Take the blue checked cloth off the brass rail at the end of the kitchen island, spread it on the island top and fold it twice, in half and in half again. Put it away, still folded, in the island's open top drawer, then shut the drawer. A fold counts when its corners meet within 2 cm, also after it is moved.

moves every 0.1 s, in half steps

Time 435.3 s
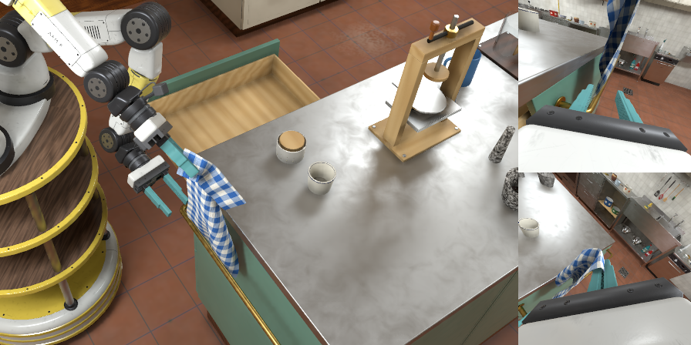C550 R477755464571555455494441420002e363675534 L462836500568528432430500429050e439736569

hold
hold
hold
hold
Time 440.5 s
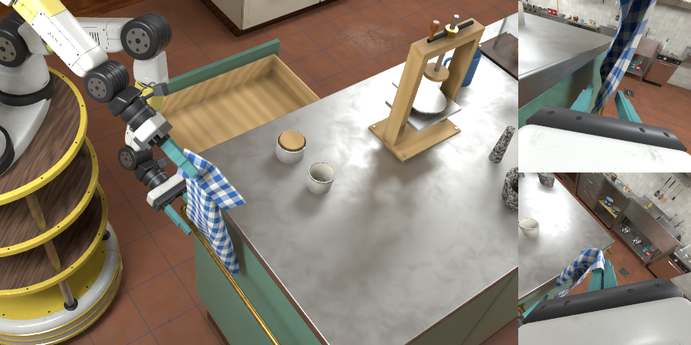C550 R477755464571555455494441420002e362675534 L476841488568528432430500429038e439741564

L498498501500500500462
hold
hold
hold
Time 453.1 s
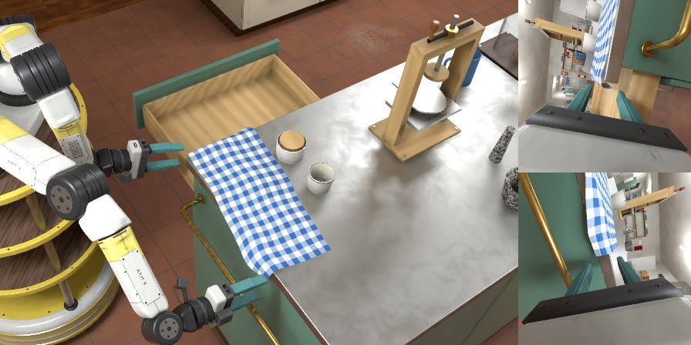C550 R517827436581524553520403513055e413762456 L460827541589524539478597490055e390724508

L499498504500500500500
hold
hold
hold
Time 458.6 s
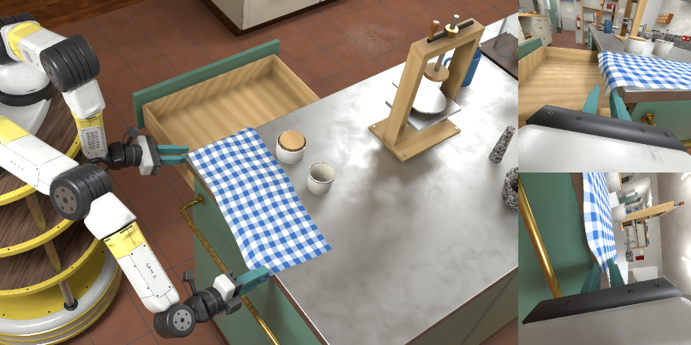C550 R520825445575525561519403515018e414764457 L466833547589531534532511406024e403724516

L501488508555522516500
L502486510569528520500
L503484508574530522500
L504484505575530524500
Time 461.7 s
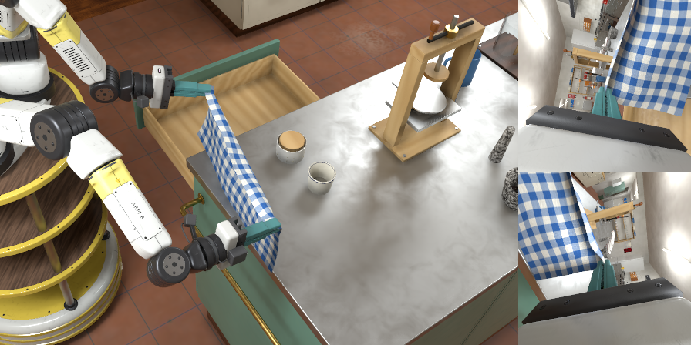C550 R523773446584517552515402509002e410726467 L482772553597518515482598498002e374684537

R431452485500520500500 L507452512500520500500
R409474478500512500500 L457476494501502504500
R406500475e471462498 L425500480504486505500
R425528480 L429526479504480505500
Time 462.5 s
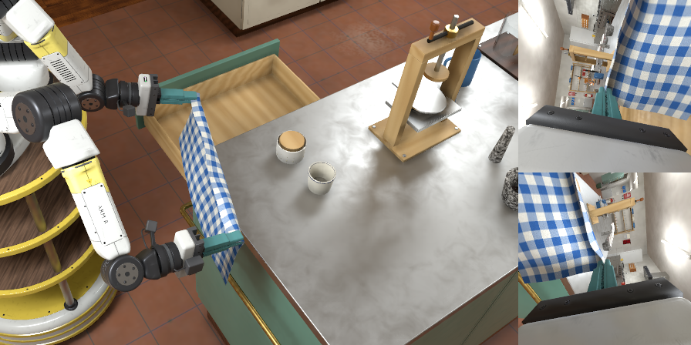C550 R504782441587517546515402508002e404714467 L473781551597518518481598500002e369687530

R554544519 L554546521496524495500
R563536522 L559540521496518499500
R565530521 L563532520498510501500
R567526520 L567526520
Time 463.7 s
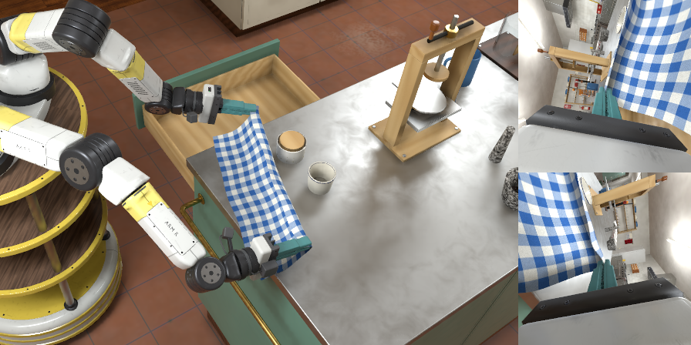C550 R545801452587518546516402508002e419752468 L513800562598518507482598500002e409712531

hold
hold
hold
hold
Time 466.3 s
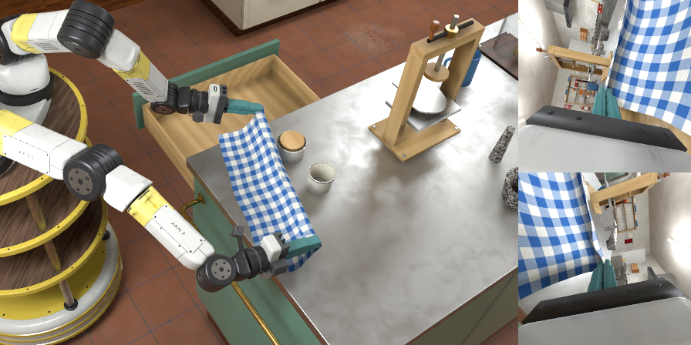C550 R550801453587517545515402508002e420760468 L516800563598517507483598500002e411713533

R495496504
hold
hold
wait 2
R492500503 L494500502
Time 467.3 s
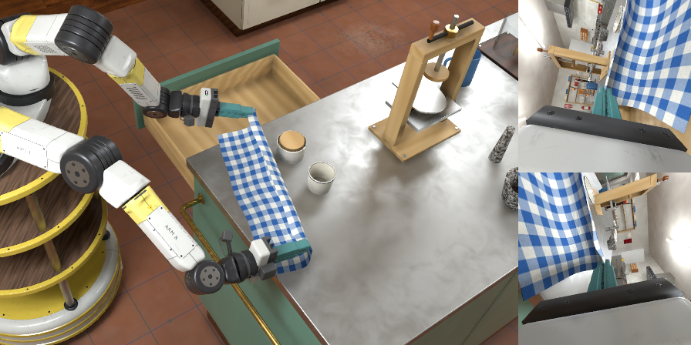C550 R543804452588516545514401508002e419753468 L509804562598516507484599500002e410715529

R441528490501498497500 L445528488
R445528490501498497500 L447530489499498498500
R455530493 L454532491
R464528494502498499500 L464530494501500497500e505532483
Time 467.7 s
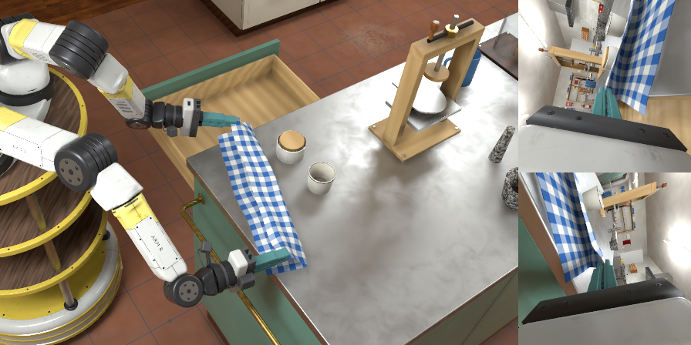C550 R531811449588514546513401507002e418749466 L498811559599515508485599500002e408721523

R471530496 L470532494
R473532495 L473532495499500498500
R475530496 L475532496
R480526497 L480528497
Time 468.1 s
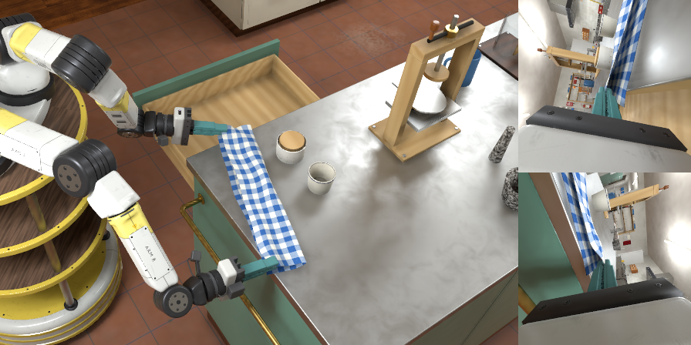C550 R525818448587514547512401506002e417752463 L492818557599514508486599500002e409728519

R487516500 L489514498
hold
hold
L499500503
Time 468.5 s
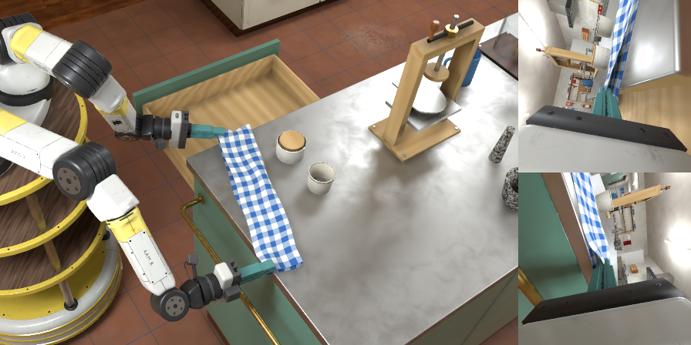C550 R524820447587514547512401506002e417753463 L490820557599514508486599500002e409730518

hold
hold
hold
R500496500
hold
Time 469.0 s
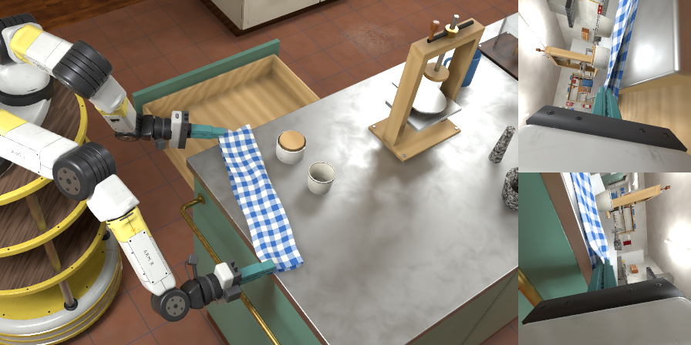C550 R524820447587514547512401506002e417753463 L491820557599514508486599500002e409731518

hold
hold
hold
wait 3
R499498503499500498514 L498498501500500500514
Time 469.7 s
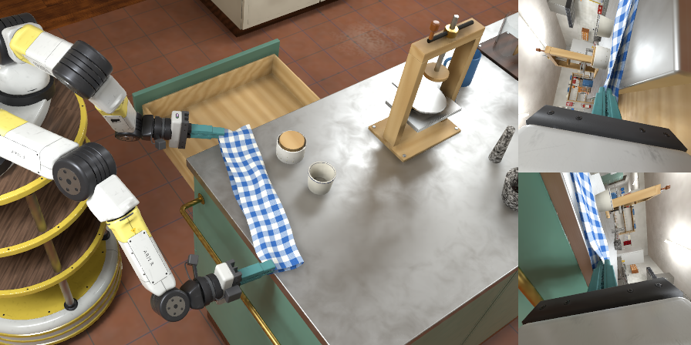C550 R524820447587514547512401506002e417754463 L491820557599514508486599500002e409731518

hold
hold
hold
hold
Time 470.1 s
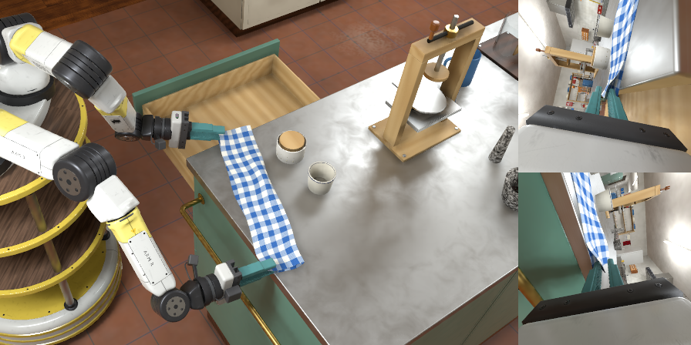C550 R524820447587513547512401506016e417754463 L490820557599514508486599500016e409730518

hold
R501496496 L496498512
R504496477 L488498532
R503498461 L482494549499500504500
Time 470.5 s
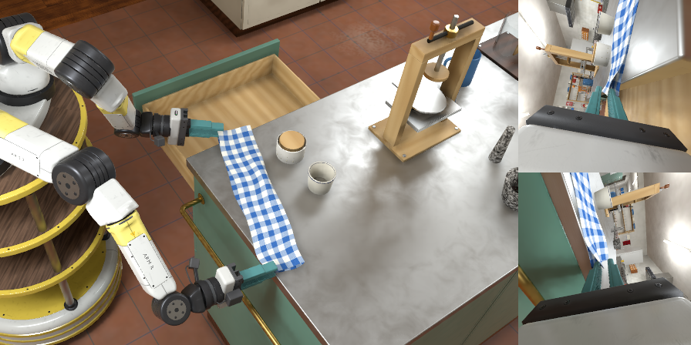C550 R525820443587513547512401506016e416756461 L489820561599514508486599500016e410731519

R486500454 L473482554498500513500
R469496456 L468474548499500520500
R461496467 L469470532497500522500
R463498479506502506534 L477474530497502520500
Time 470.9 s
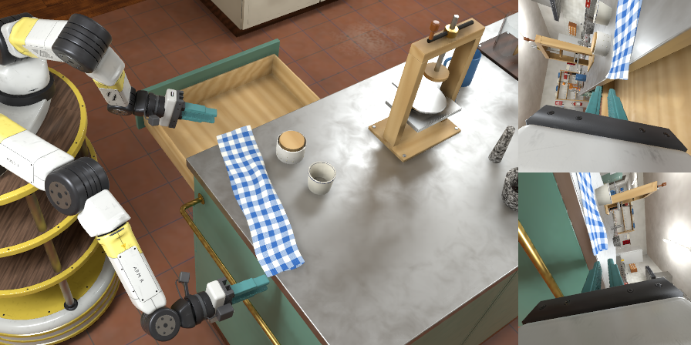C550 R519820435587514547512401506016e413758456 L483814569596528507472596498016e410718526

R476500492524506519500 L488484543496508512500
R486500497544512533500 L496494565494514506500
R489502500565518549500 L496496589492520507500
R487500498576520557500 L493492605490524508500
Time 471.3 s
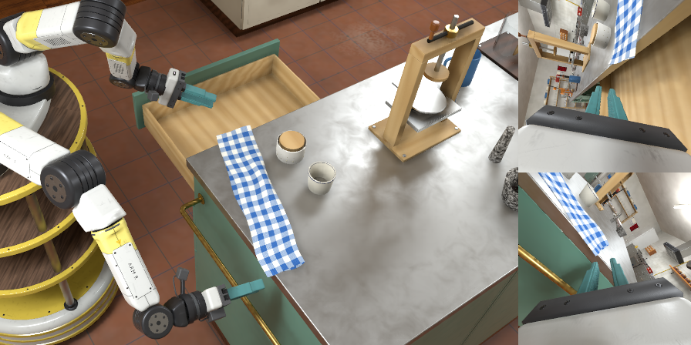C550 R516821433587521545538414466037e412752456 L482813585594535495465594498016e417713542

R485502499581522560500 L493490615488528509500
R482502498581524560500 L490492619486530509500
R484502502583522559500 L477492619487528511500
R485502501583522559500 L463492615489526510500
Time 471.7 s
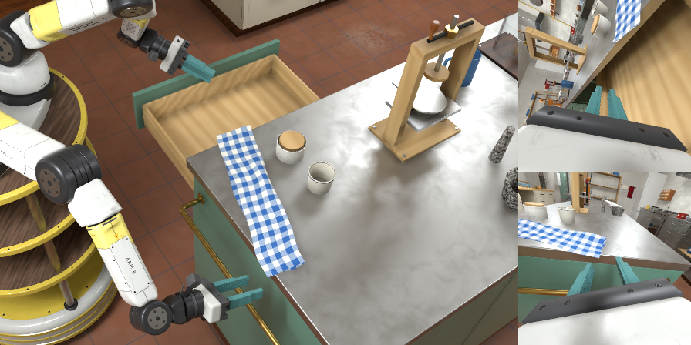C550 R513822433583531547555473421050e411747455 L479811610588540474458591497016e430714572

R488506502584522557500 L448492610491524512500
R491506505584524557500 L433492603492522513500e496500631
R492510507586524554500 L418492591492518513500e473478635
R495506508587526552500 L405490585494516513500e455468629
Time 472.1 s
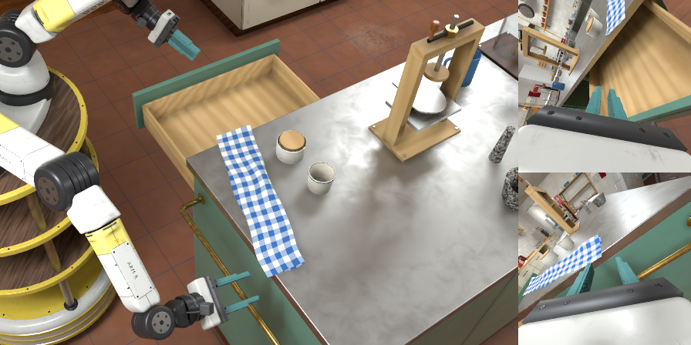C550 R511824434578532553536547419050e410750453 L463809632579546459449586499016e429714601

R496510508587526553500 L398492577497514514500e457480605
R497508510587526552500 L399494568498512513500e455484588
R498508507584526550500 L409494559498510511500e459488574
R498506507576524545500 L422494549497508510500e459488562
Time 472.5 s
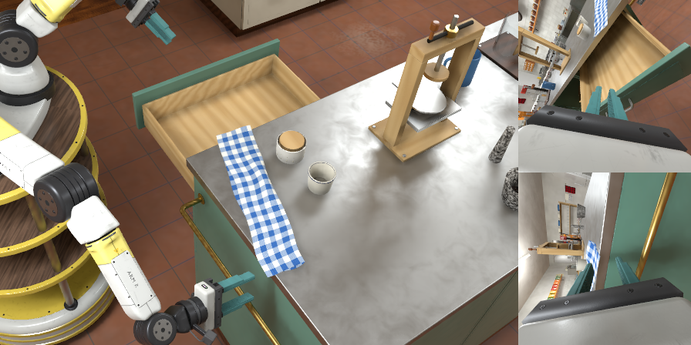C550 R511826436577527557495593463050e409757450 L443808647571552452442581502016e419710622

R498506505557518535500 L443496536498506507500e465488545
R499502504537510521500 L463496522499504504500
R498500501516504509500 L483498511
L494500502
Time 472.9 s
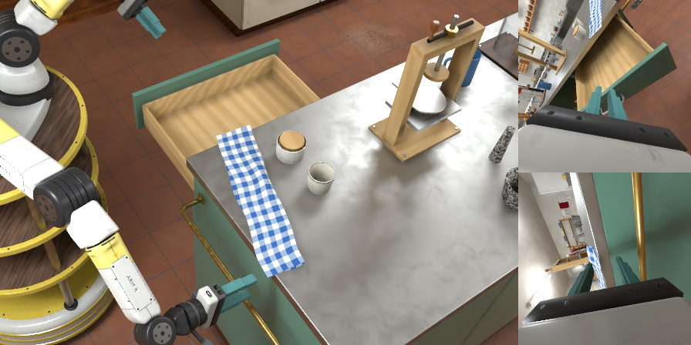C550 R511827436578524558480597486050e408760449 L436807651568553450440580503016e414708629

hold
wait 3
R497498499
L499498498
hold
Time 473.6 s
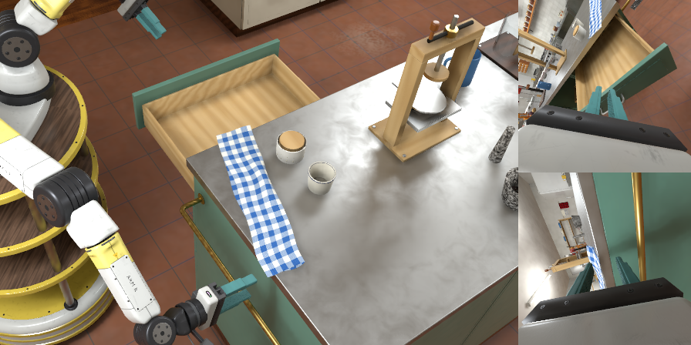C550 R511827436578524558481597485050e408759449 L437807651568553450440580503016e414708629

L497500499
R497498499
R498498501
R514498510
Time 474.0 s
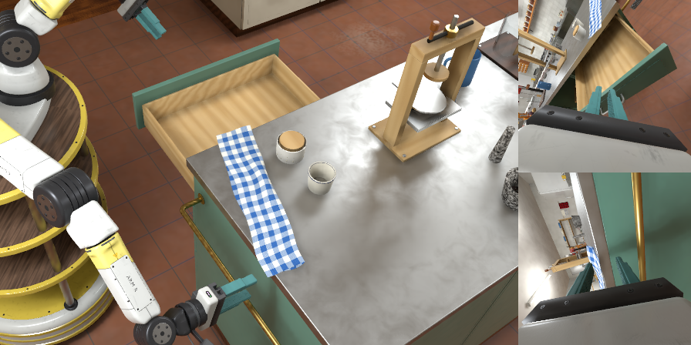C550 R512827436578525558480597485050e408760449 L437808651568553450440580503016e414708629

R533498522
R541498530
R541494530
R535490526500500500500
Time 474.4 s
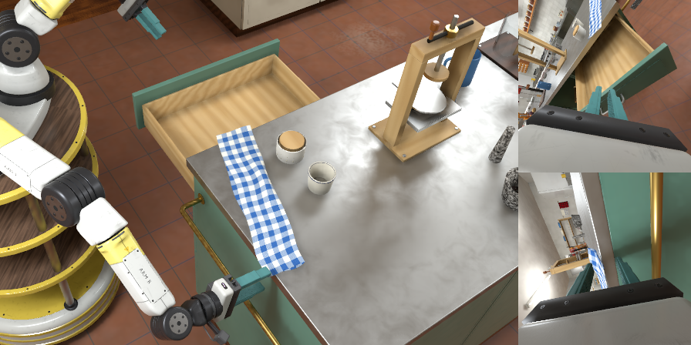C550 R521826442578524558481597485050e411763452 L437808651568553450440580503016e414708629

R527488522
R516490514
hold
hold
R497498499500500500460
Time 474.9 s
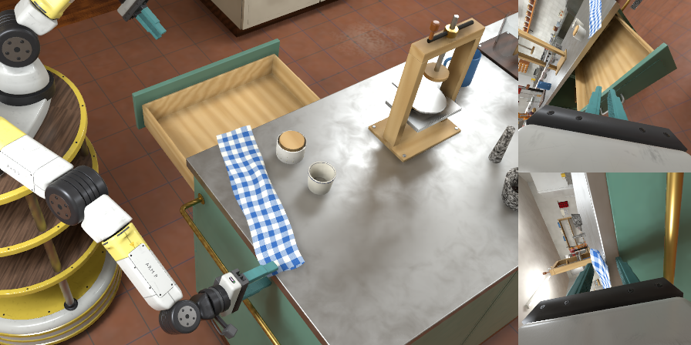C550 R524825444578525558480597485050e412765454 L437808651568553450440580503016e414708629

R498498501500500500460
R496498501500500500460
hold
hold
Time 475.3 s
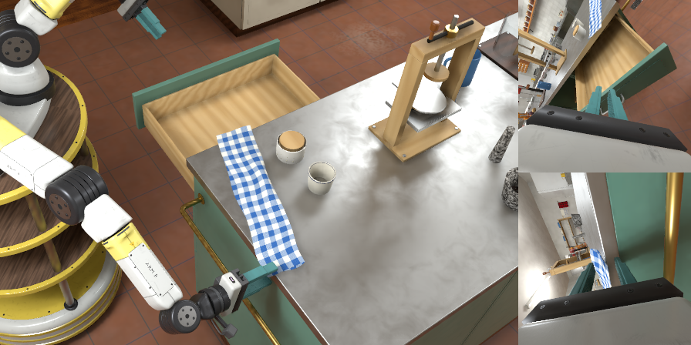C550 R524825445578525558480597485033e412764454 L437808651568553450440580503016e414708629

R497498499499500498467
hold
hold
hold
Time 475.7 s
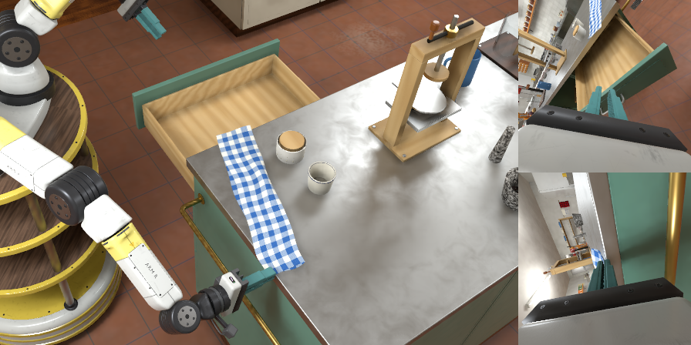C550 R524824444578524558481597485002e412764454 L437808651568553450440580503016e414708629

R496502499501500502500
hold
hold
R496484501489498493500
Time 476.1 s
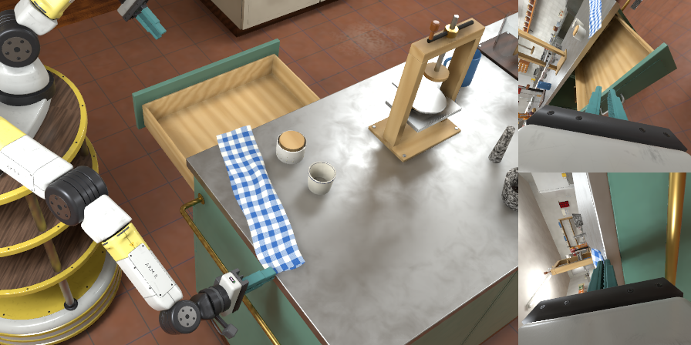C550 R524824444578524558481597486002e412765454 L437808651568553450440580503016e414708629

R494464502480498486500
R494450506474498482500
R494446513472498480500
R494442519469498479500
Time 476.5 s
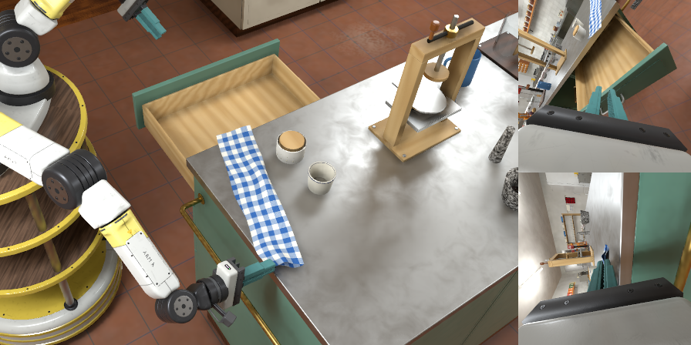C550 R524815446580524555493595468002e413751457 L437808651568553450440580503016e414708629

R492438526467496478500
R491436535464496477500e501422538
R491434546463496473500
R489434557460496472500
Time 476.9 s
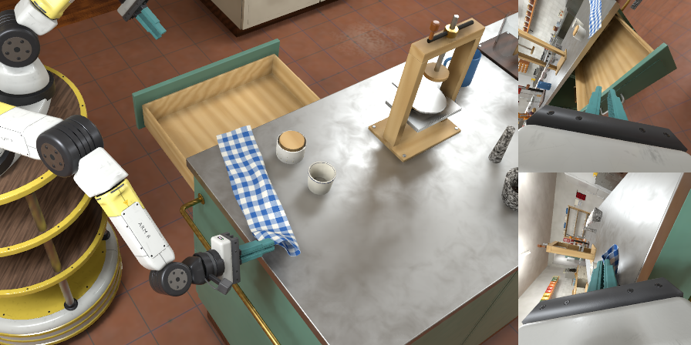C550 R522802453583523550510582444002e412732464 L437808651568553450440580503016e414708629

R486438567458494473500
R486440579456494471500
R483444589453494470500
R480450599451494471500
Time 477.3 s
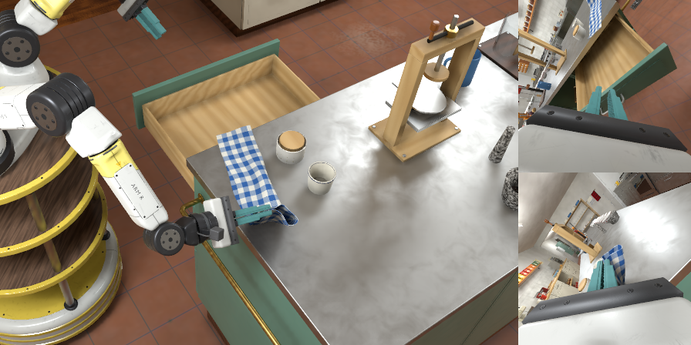C550 R520789470586521546528556422002e408714476 L437808651568553450440580503016e414708629

R481456607451494471500e484440574
R482464615449492470500e488452579
R482474619449494470500e490460578
R480484622449494470500e493472581
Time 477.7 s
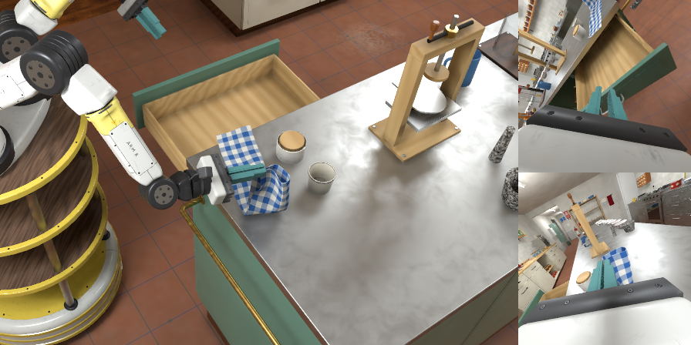C550 R516781495589519542540515410002e404702492 L437808651568553450440580503016e414708629

R482494626449494470500e497482586
R481504624449494470500e503494590
R480512622447494470500
R475522613446498473500
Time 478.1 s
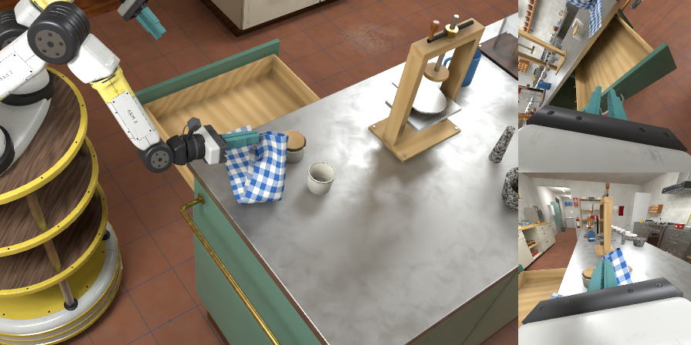C550 R512782523591515540542471414002e404699512 L437808651568553450440580503016e414708629

R470532605446502475500
R467540597448504479500e497524616
R468544588446504481500e493534622
R470548577447504483500
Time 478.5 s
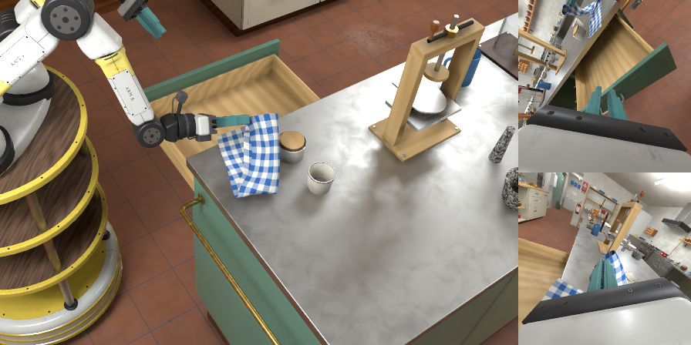C550 R506791544593515532534433433002e403703536 L437808651568553450440580503016e414708629

R473554565450506484500
R475556554452506485500
R473558544454506489500
R471558532455508493500
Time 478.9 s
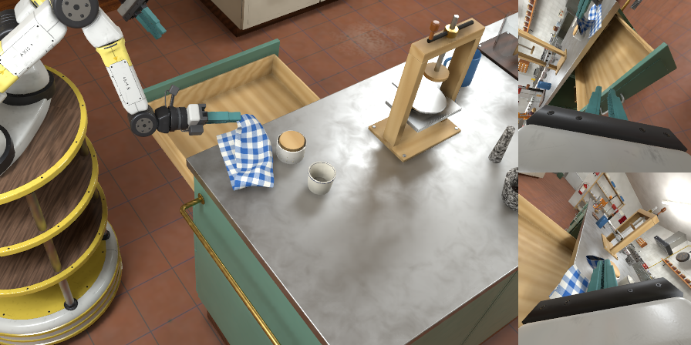C550 R501803557596516523524411462002e400714558 L437808651568553450440580503016e414708629

R469556520456510497500
R465552510460512500500
R463550505465512502500
R465546498468510505500
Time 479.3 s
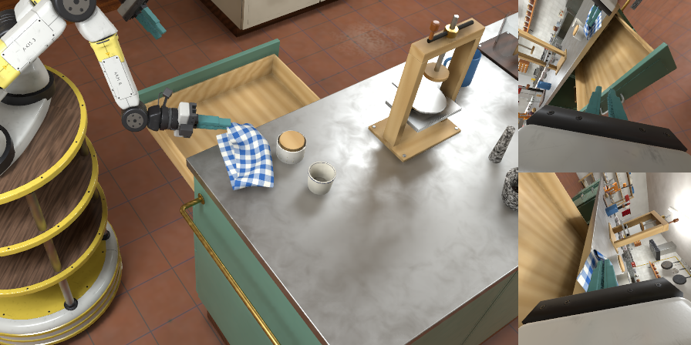C550 R494815560597520510521403489002e392724575 L437808651568553450440580503016e414708629

R470538494472510506516e476522534
R481518494484508504500e488508515
R489502498
R470496498e495488498
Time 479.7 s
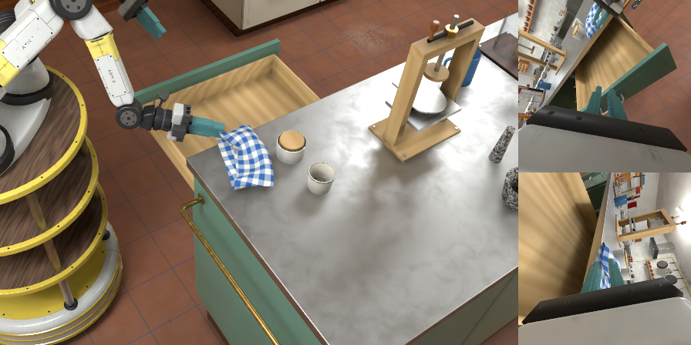C550 R490821560597524502524403501018e389726579 L437808651568553450440580503016e414708629

R446498498500500500540e492484496
R443508495500500500540e501492496
R450520492500500500520e504508501
R464524490
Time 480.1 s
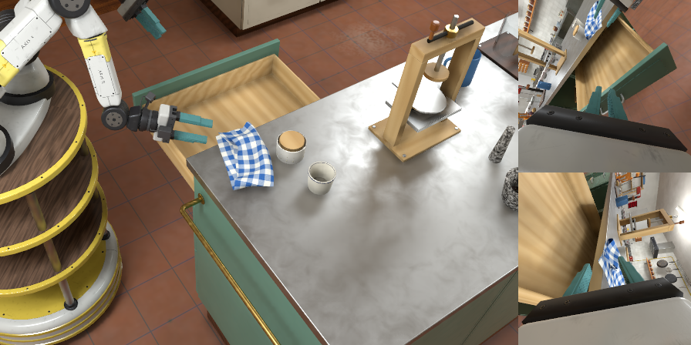C550 R479823559597524502524403501059e388724579 L437808651568553450440580503016e414708629

R475524490e516520498
R485516493e516512492
hold
hold
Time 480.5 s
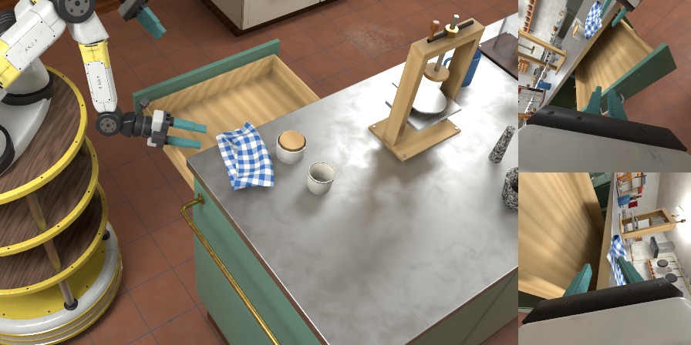C550 R475826558597524502524403501059e390727578 L437808651568553450440580503016e414708629

hold
R504476499499500515460
R508454499501502532460
R522442501500502540460
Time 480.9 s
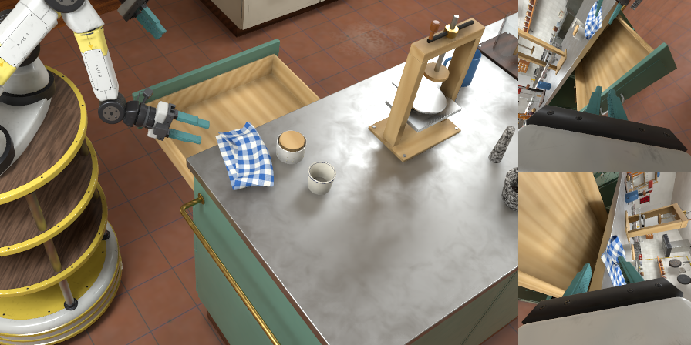C550 R477820558592538501538408500051e388715573 L437808651568553450440580503016e414708629

R539446503499500543500
R560460506497496539460
R575476507499494532500
R580484509499494528500
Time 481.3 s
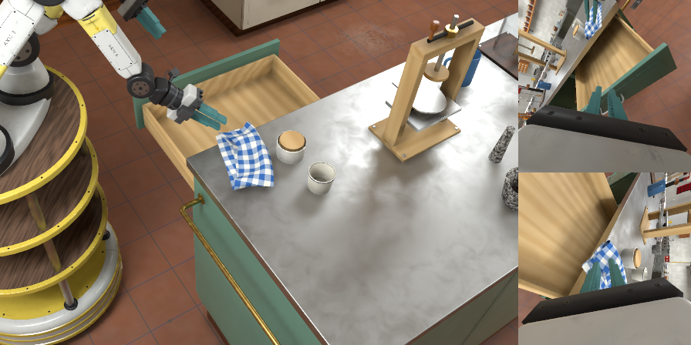C550 R492813559579561503561421503019e386699557 L437808651568553450440580503016e414708629

R580488509499492526500
R574492509498492524500
R564500507499494520500
R543516506500498513500
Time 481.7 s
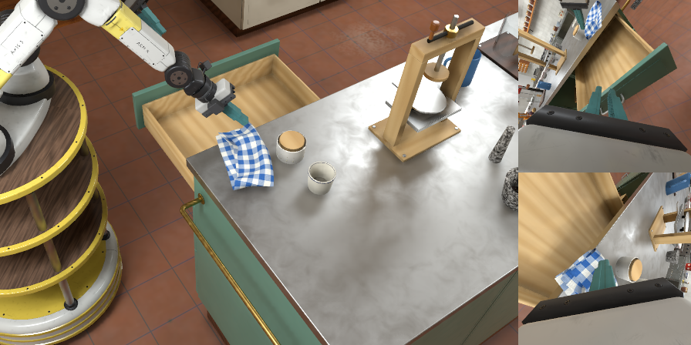C550 R507812562568573505573432507000e395702549 L437808651568553450440580503016e414708629

R523534504
R505536502
R494530500
R487522498
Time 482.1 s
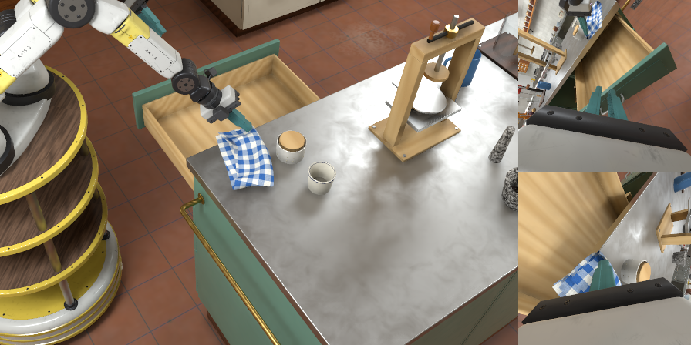C550 R509820562567574506574433507000e400707550 L437808651568553450440580503016e414708629

R482516498
R480510497
R478504497
R478500497
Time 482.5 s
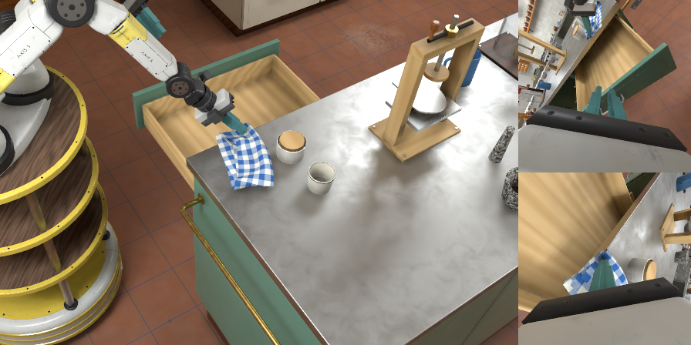C550 R505822562567574506574433507000e399707550 L437808651568553450440580503016e414708629

R478500497
hold
R495498498
hold
R497498499
hold
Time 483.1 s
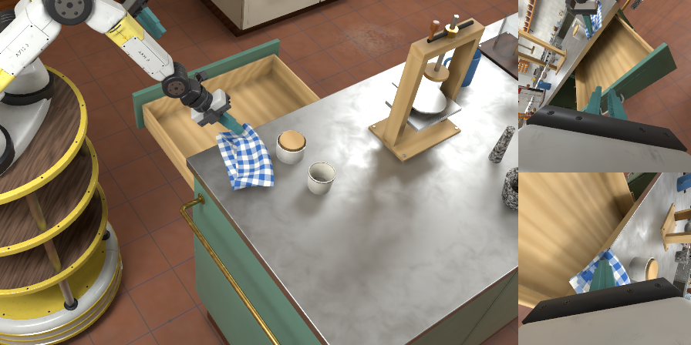C550 R503822562567574506574433507000e398706551 L437808651568553450440580503016e414708629

R497486499
R497462499
R491454499502496489526
R480466499504492471500e491478480
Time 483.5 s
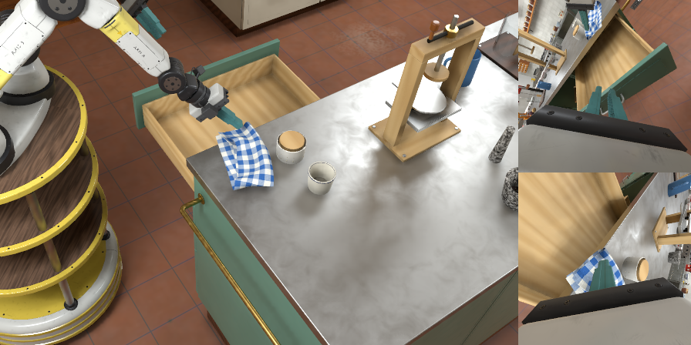C550 R501815562571570508569428508000e395702549 L437808651568553450440580503016e414708629

R471482496508492459500e502494487
R466488495508490452500e513512500
R465490498508490450500
R463490498510490452500
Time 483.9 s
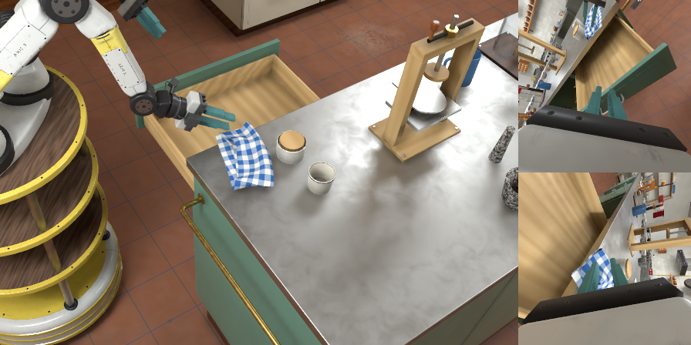C550 R495813561590541517540409507026e397703549 L437808651568553450440580503016e414708629

R465496498508490457500
R471506498506492464500
R480516499504494475500
R490524497
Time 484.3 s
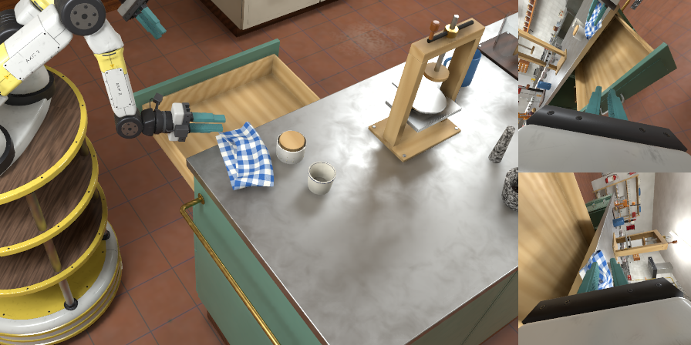C550 R490815561595520523519402505026e403715554 L437808651568553450440580503016e414708629

R495528498501500497500
R497528499
R497524499
R499524498
